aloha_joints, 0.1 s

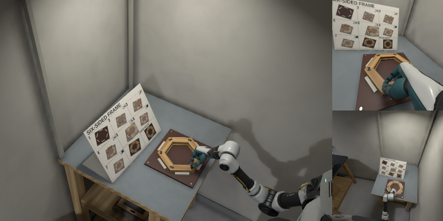R joints 21 13 113 10 -86 48, 549 -272 62, 27 39 -88, 83 -56 1, 0, tips 15 39 124, 17 57 126, 6 46 63, -10 42 56, -22 42 51. Torso joints 331. Base. Camera 318 718 1390, 27 -66 -70, -89 -44 7
[0.367, 0.230, 1.980, 0.177, -1.496, 0.834, 0.00, 0.015, 0.039, 0.124, 0.017, 0.057, 0.126, 0.006, 0.046, 0.063, -0.010, 0.042, 0.056, -0.022, 0.042, 0.051, 0.331, 0.000, 0.000, 0.000]

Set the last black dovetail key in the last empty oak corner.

[0.334, 0.154, 1.982, 0.022, -1.446, 0.857, 0.00, 0.016, 0.050, 0.121, 0.018, 0.045, 0.121, 0.006, 0.045, 0.063, -0.010, 0.042, 0.056, -0.021, 0.042, 0.051, 0.331, 0.000, 0.000, 0.000]
